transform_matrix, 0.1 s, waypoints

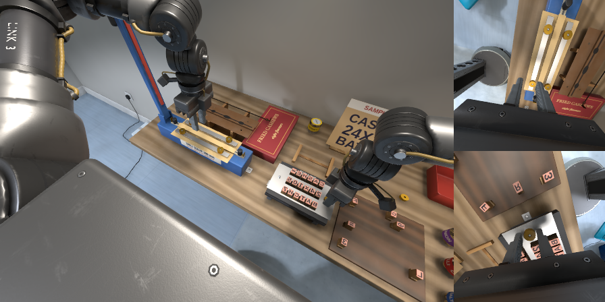R 470 -116 82, 0 0 -100, -98 22 0, 29. L 431 330 208, 0 0 -100, 100 -1 0, 27. Base. Camera 114 38 621, 52 31 -80, 51 -86 0
right matrix: -0.219 -0.976 -0.001 0.470 -0.976 0.219 0.002 -0.116 -0.002 0.002 -1.000 0.082; gripper: 0.029
left matrix: 0.013 1.000 0.001 0.431 1.000 -0.013 -0.001 0.330 -0.001 0.001 -1.000 0.208; gripper: 0.027
base: 0.000 0.000 0.000

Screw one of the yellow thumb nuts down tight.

right matrix: 0.468 -0.884 0.002 0.470 -0.884 -0.468 -0.005 -0.115 0.005 0.001 -1.000 0.089
left matrix: 0.019 1.000 -0.003 0.431 1.000 -0.019 -0.004 0.330 -0.004 -0.003 -1.000 0.209
base: 0.000 0.000 -0.001
